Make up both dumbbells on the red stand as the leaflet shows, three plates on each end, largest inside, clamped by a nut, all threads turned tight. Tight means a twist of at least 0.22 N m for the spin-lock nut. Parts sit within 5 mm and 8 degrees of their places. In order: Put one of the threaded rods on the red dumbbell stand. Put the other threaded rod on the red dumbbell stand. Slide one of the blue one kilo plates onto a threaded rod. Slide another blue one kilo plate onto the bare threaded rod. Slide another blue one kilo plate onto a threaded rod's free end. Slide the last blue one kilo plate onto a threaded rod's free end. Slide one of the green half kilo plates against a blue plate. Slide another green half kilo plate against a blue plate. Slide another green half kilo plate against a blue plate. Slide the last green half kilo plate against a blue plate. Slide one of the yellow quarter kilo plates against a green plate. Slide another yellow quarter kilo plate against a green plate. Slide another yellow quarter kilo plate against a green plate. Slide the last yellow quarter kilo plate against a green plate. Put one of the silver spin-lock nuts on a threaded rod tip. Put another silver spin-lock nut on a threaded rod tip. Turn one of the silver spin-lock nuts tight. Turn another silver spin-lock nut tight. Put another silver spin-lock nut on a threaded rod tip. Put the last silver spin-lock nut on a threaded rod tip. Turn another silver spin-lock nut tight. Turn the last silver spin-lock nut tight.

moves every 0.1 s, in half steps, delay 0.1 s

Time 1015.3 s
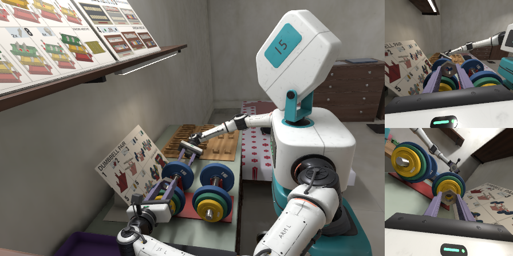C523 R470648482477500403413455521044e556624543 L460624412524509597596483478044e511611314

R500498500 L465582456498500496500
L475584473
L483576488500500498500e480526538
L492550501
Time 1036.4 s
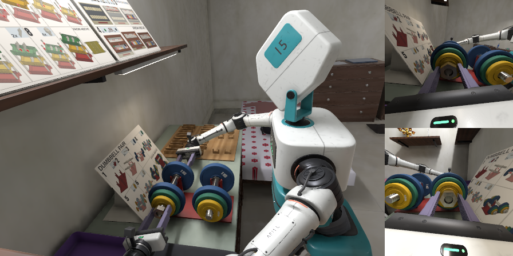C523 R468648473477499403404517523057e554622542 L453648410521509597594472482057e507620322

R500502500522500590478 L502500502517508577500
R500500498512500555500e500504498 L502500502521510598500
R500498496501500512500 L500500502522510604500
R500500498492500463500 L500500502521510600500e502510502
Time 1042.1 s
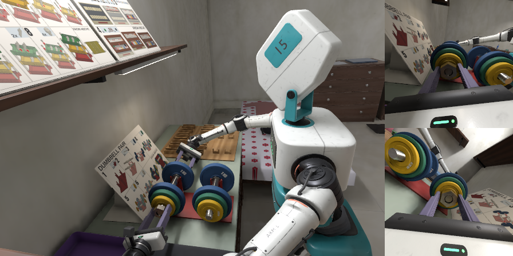C523 R468648473477500403418446519057e555625542 L453648411521509597594470482057e507620323

R500498498477500402500 L502500500521508596500
R500498498474500396500e488480501 L502500502523510602500
R500498498477500400500 L502500500521512600500
R500498498480498410513 L500500500518510591512
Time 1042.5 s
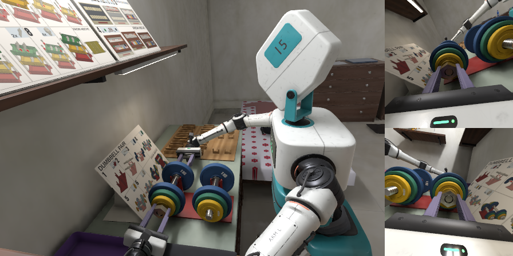C523 R468648473477499403404513523044e554622542 L453648411520508598590538478045e509624322

R500498500488498445500 L500500498510508555500e495500507
R500498502499498488500 L499500494500506514500
R500498504510498537500e498500498 L499500494488504465500
R500502502519500576500 L502500500481498424500
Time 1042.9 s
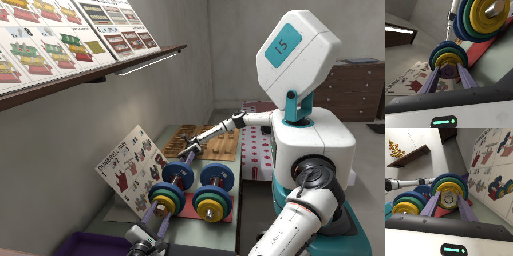C523 R468648473477499403418553519057e553620542 L453648410519508598566573482057e509625322

R500504500523500596500 L502500502477494402500
R502502500526500604500e506516499 L502500500476492396500
R500500500525500600500 L500500500479490400500
R500500500522500588478 L500500498480490412478
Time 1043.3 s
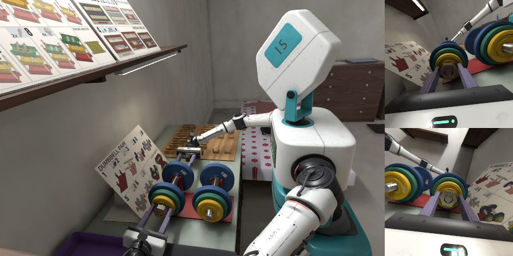C523 R468648473477499403404486523057e554623542 L453648410521509597597512478057e508622323

R500500498512500555500 L500500500488496447500
R500502498503500512500 L500500504499500488500
R500500498492500463500 L500502504508504537500
R500500498481500424500e494482503 L500500500517506577500e504504498
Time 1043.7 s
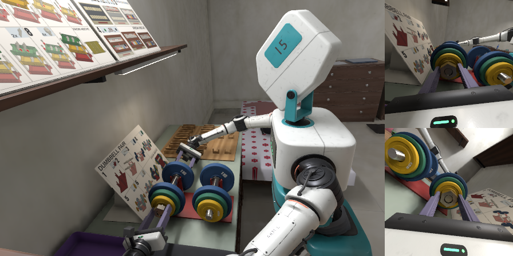C523 R468648473477500403417447520057e555625542 L453648411521509597594471482051e507621323

R500498498477500404500 L502498500521508596500
R500498498475500398500 L502498500521510602500
R500498498477500400500 L502498500521512600500
R500498500480500410513e488480501 L502498500520512590512
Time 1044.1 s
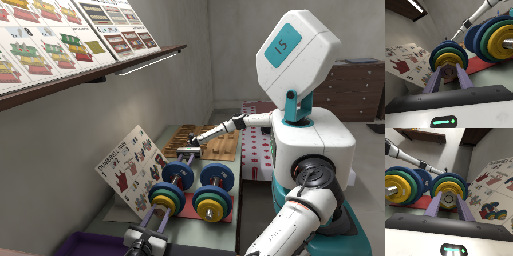C523 R468648472477499403404513523044e554622542 L453648411520509598590538478045e509623322

R500498502488498445500 L502498498510510555500
R500498504499498488500 L502498496500508514500
R500498504510498537500 L501498494488504465500
R500498504519500576500 L502502498479498424500e488478503
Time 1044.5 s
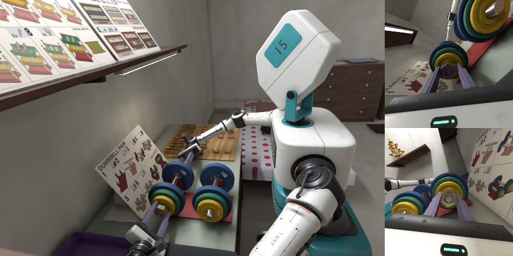C523 R468648472477500403418553520044e553619542 L453648411519507598566573482057e509626322

R502504502525500598500 L502502500477494404500
R500502500526498604500e504514496 L500500500477490398500
R500500500523498600500 L500500500479490400500
R500500500522500588478 L500500500482492409478
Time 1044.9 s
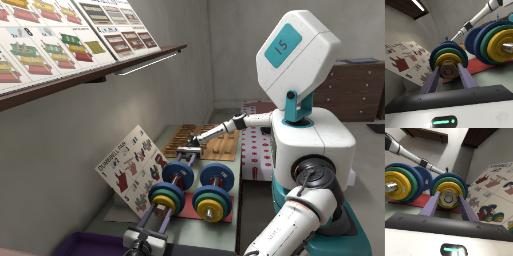C523 R468648473477500403404486523057e554623542 L453648410521509597597513478057e508622322

R500502500514500553500 L500502502488496445500
R500500498503500512500 L500500504497500488500
R500498496490500463500 L500500502508504537500
R500498496481500424500e494482503 L500500500517506577500
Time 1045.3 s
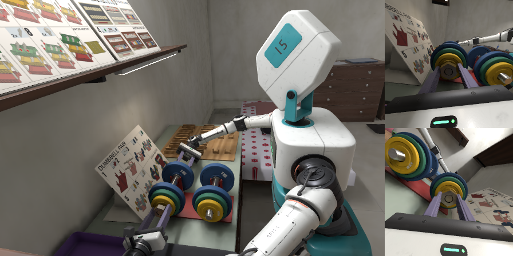C523 R468648473477500403417447519045e555625542 L453648411521509597594471482057e507621323

R500498496477500404500 L502500500521508596500
R500498496474500396500 L502500500521510602500e504510500
R500498496475498398500 L500500500521512600500
R500498496478498410500 L502500500518510591500
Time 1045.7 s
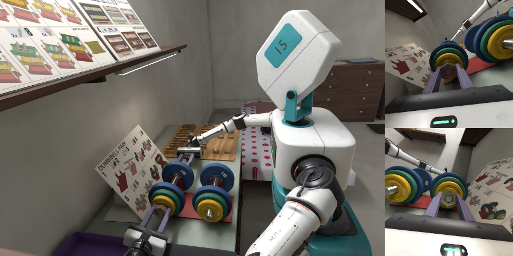C523 R468648473477500403404513523044e554622542 L453648411520509598590538478045e509624322

R500498496488498445500e492484499 L502500500510510555500
R500498496496498480500
L502500500496506504500
hold
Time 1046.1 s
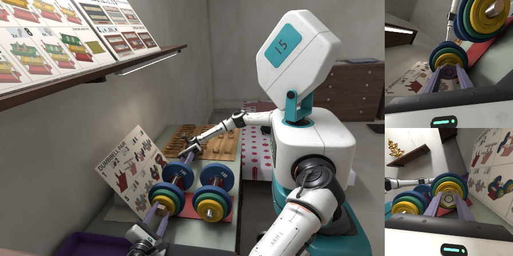C523 R468648473476500403418554520044e553619542 L453648411519507598565574482045e510626322

hold
hold
R500498500500498500513 L500500496496504500512
R500498502503498506500 L499500494495504494500
R500498502510498539500 L499500494488500461500
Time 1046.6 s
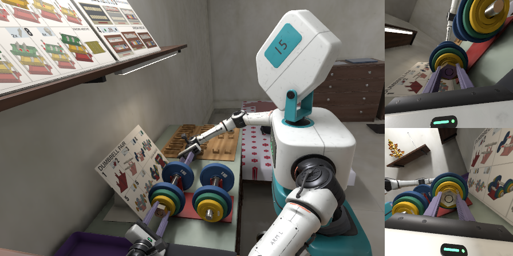C523 R468648473476500403418554520044e553619542 L453648411519507598565574482045e509626322

R502500502518498574500 L499500494479496424500e490478501
R502504500523500594500 L500500498477494404500
R500502500523500602500e506516497 L500500500479492398500
R500500500525500602500 L502502502479492400500
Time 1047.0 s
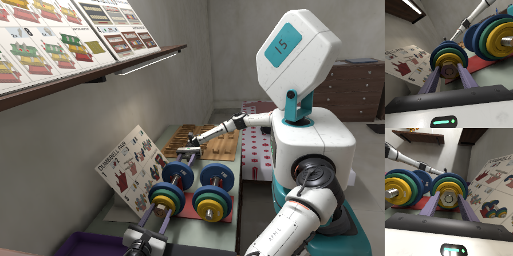C523 R468648473477500403403497523057e554622542 L452648410520509598595523478057e508623322

R500500498522500590478 L500500500480492410478
R500500498512500553500 L500500500488496445500
R500500498503500512500 L500500502497498488500
R500500498492500463500 L500500504508502537500e500500498
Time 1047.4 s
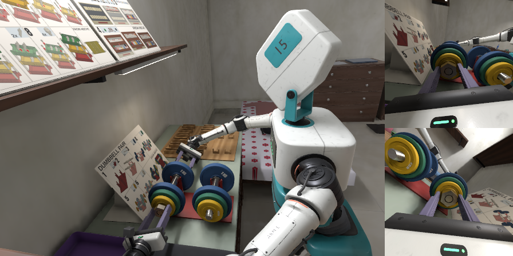C523 R468648473477500403418446520054e555625542 L453648410521509597594470482057e507621323

R500500498481500424500 L502500502517508577500
R500500498477498404500e490478501 L502500502521510596500
R500500498476498396500 L502500502524510604500
R500500498477498398500 L502500502521510600500
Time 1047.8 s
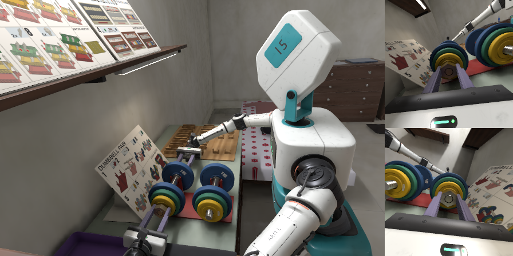C523 R468648472477500403403503523044e554623542 L453648411520509598593528478045e508622322

R500500498478498410513 L500500500518510589512
R502500502488498447500 L500500498510510555500e495500511
R502500504499498488500 L500500496500506514500
R502500504510498537500 L500498496488502465500
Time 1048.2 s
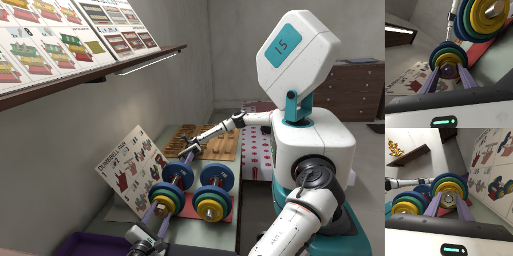C523 R468648472477500403418554520044e553620542 L453648411519507598565574482057e509626322

R502500504519498576500e502510498 L502500498481496424500
R500500500523500596500 L500500500477492404500
R500500498524500604500 L500502500477492398500
R500500500523500602500e504514498 L500500500479490400500
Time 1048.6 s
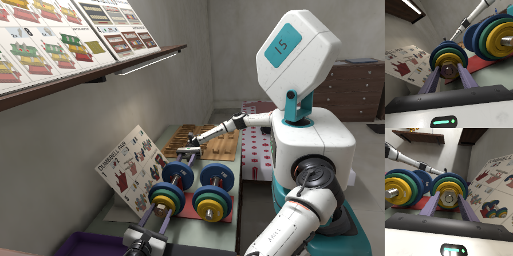C523 R468648473477500403403497523057e554622542 L453648410521509597595523478057e508623322

R500500500522500588478 L500500500480492410478
R500500498514500553500 L500500500488494445500e496486498
R500500498503500512500 L502500504499498488500
R500500498492500463500 L502500502508504537500
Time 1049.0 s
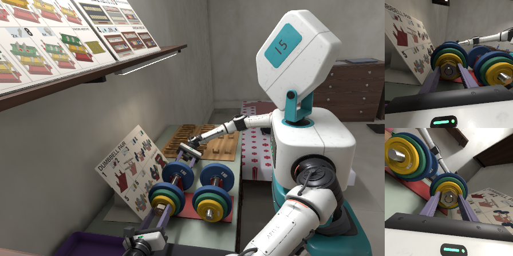C523 R468648473477500403418446519057e555625542 L453648411521509597594470483049e507620322

R500500498481500424500 L502500502517508577500
R500500500477500404500 L502500502521510596500
R500500498477500398500e488480501 L502500502521510602500
R500500498477498400500 L500500502521510600500
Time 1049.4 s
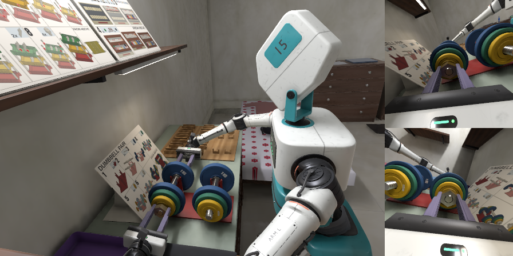C523 R468648472477500403403503523045e554623542 L453648411520509598593528478045e508623322

R502500500480498410513 L500500502518510591512
R502500502488498445500 L500500498510510555500e495500509
R502500504499498488500 L500500496500508514500
R503500506510498537500e496500498 L500500496488502465500
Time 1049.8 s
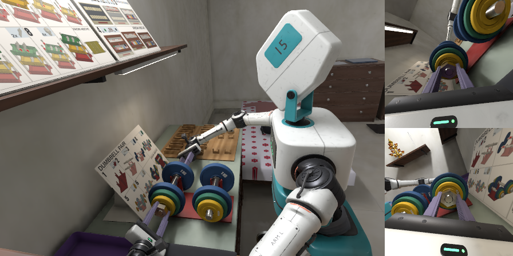C523 R468648472476500403418554520044e553620542 L453648411519507598565574482055e510626322

R503500506519498576500 L502500500481496424500
R500500502525498598500 L502500498479494404500
R500500498526500604500 L500500498478492396500
R500500498523500600500e504516498 L500498500477492400500
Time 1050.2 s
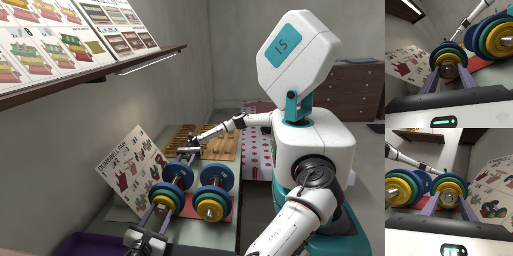C523 R468648473477500403403497523058e554622542 L453648410521508597595523478057e508623322

R500502500522500588477 L500500500480492412478
R500500500514500555500 L500500502488494445500
R500500498503500512500 L500500502497498488500
R500498498490500463500 L500500502508504537500e502498500
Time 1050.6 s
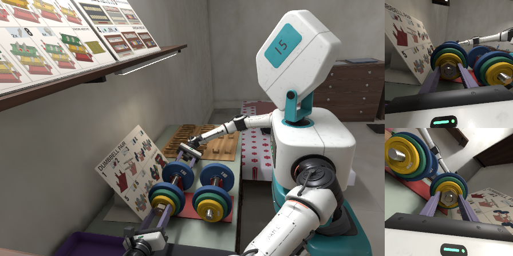C523 R468648473477500403418446519049e555625542 L453648411521509597594470483056e507621322

R500500498481500424500 L502500502517508577500
R500500498477498404500 L502502502521510596500
R500500496474498396500e490478499 L500502502523510602500
R500500496477498398500 L500502500521510600500
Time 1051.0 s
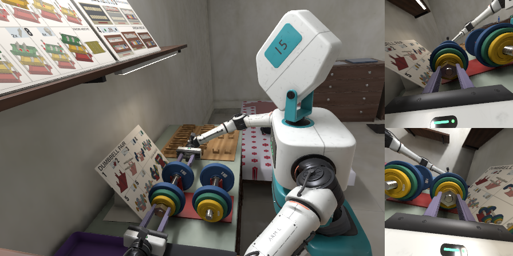C523 R468648473477500403403503523044e554623542 L453648411521509597593529478045e508623322

R500500498480498412513 L500502500518510591512
R500500500488498447500 L500500498510508555500
R500500502497498488500 L499500494499506512500
R502500502508498537500 L499500494488502463500e489482505
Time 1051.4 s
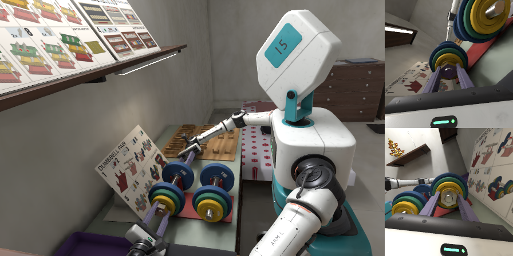C523 R468648473477500403418554520057e553620542 L453648411519507598565574482056e510626322

R502500502519500576500 L500500500481496424500
R500500502525500596500e504512500 L500500500479492404500
R500500500525500602500 L500500500479492398500
R500500500523500600500 L500500500479492400500
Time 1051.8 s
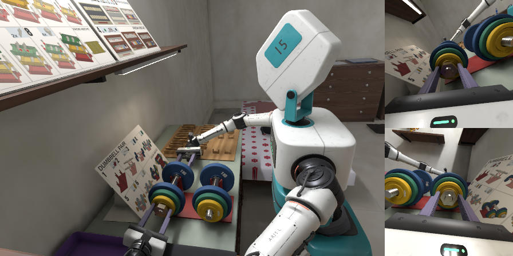C523 R468648473477500403403497523057e554622542 L453648410520508598595523478057e508623322

R500502500520500588478e504514498 L502500500480492412478
R500500498512500555500 L500500500488494447500
R500500496503500512500 L500500502497498488500
R500500498492500463500 L502500504508504535500e498498502
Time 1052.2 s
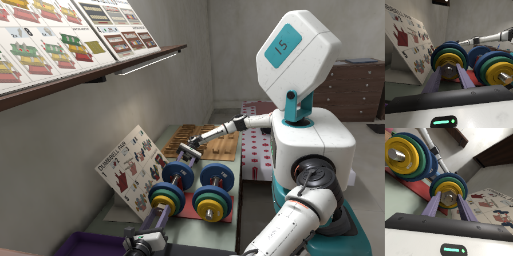C523 R468648473477499403418446520045e555625542 L453648410520509598594470483045e507621322

R500500498483500423500 L502500504517508577500
R500500498477500402500 L502500504521510598500
R500500498476498396500 L502500504522510604500
R500500498477498400500 L502500504521510600500
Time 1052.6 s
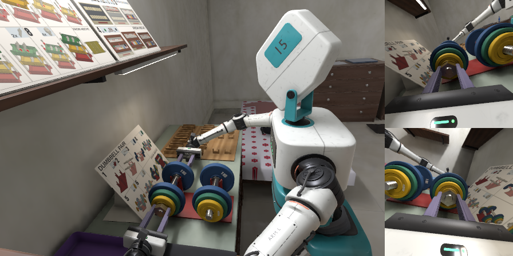C523 R468648473477499403403503523044e554623542 L453648411520509598593529478045e508622322

R500500498480498412500e488478499 L502500502518510591500
R500500498488498445500 L502500502510510555500
hold
hold
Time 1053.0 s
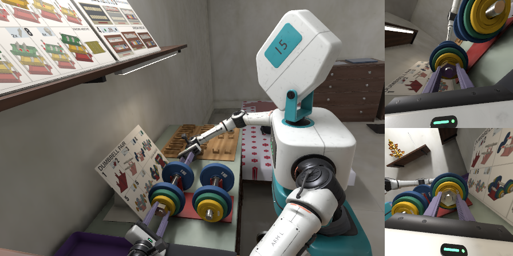C523 R468648472476499403418555520044e553619542 L453648411518507598565574483045e510626322

hold
R500500502502498500513 L500500498494506503512
R502500504503498506500 L500500496493504495500
R502500504510498539500 L500500496488500461500e490482503
R502500504521498576500 L502500498479498424500
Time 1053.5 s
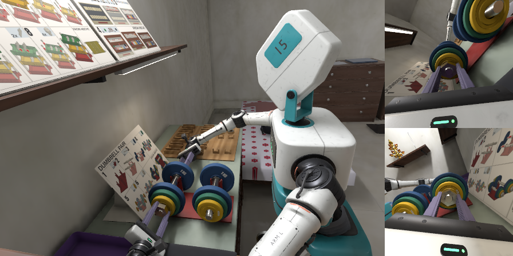C523 R468648472476499403418553520044e553619542 L453648411519507598566573482056e510626322

R500500500525500596500 L502500500477494404500
R500500500526500604500 L500502500477492398500
R500500500523500600500e504516498 L500500498479492400500
R500500500520500588478 L500500500480492410478
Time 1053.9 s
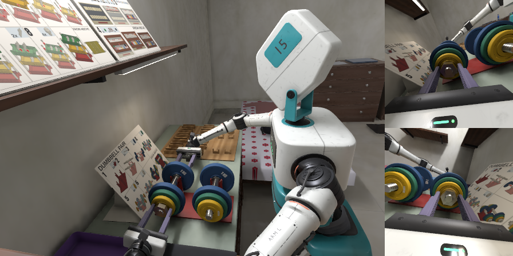C523 R468648473477500403404486523057e555623542 L453648410521509597597513478057e508623322

R500500498514500555500 L500500502488494447500
R500500498503500512500 L500500504497498488500
R500500498492500463500 L500500502508504537500e500496500
R500500498481498424500 L500500502517508577500
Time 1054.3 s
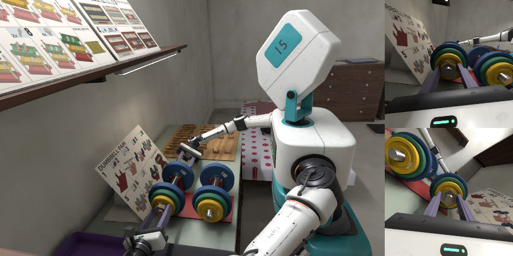C523 R468648473476499403418447520044e555625542 L453648411521509597594471483057e507621322

R500500498479498402500 L502500500521510596500
R500500498476498396500e488474501 L500500500521510602500
R502500498477496400500 L500500500521510600500
R502500498480496412513 L500500500520510590512
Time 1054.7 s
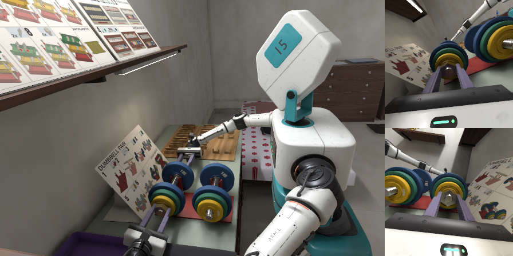C523 R468648472476499403404514524044e554622543 L453648411520509598590538478045e508623322

R502500500488496445500 L500500496510510555500
R502500504497496488500 L499500494499506512500
R502500504510498537500 L500500496488502463500
R500502500519498576500e502510498 L502500500481496424500e490480503
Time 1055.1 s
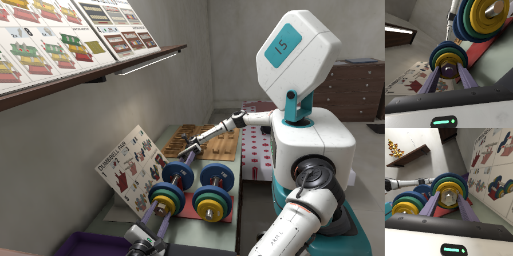C523 R468648473476499403417553520057e553620543 L452648410519508598566573481057e509626322

R500502500523500596500 L502498500479492404500
R500500500525500602500 L500500498479492398500
R500500500525500600500 L500502500479492400500
R500500500522500590478e504512498 L500500502480492412478
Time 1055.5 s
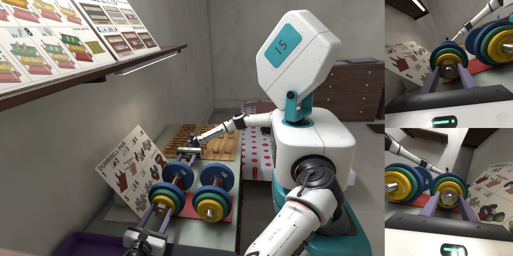C523 R468648473477500403404487523057e555623542 L453648410521509597597513478057e508622322

R500500498512500555500 L500500502488494447500
R500500498503500512500 L500500502497498488500
R500500498492500461500 L502502502508504535500
R500500498481500424500 L502500500516508575500
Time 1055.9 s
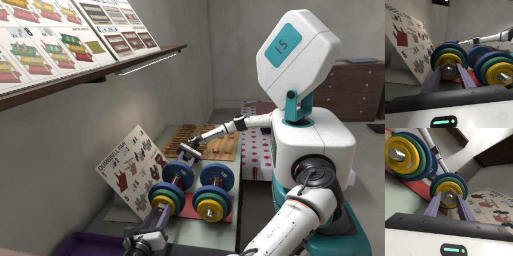C523 R468648473477500403418447520045e555625542 L453648411521509597594471483045e507621322

R500500498477498404500 L502500500521508596500e504508498
R500500498476498396500 L502500502522510604500
R500500498477498398500e492476501 L502500502521512602500
R502500498480498410513 L500500500518512591512
